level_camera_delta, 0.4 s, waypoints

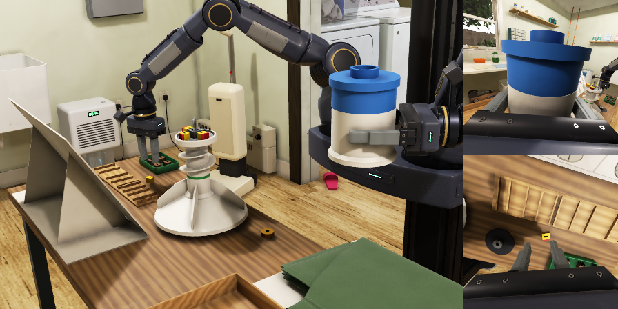R -267 533 1507, 1 100 0, -81 1 59, 36. L 187 266 853, -99 0 17, 17 0 99, 98. Base. Camera 1356, -2 34 94, 100 5 0

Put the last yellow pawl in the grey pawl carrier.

R492548512500499501500 L500500500500500500490 B500500500
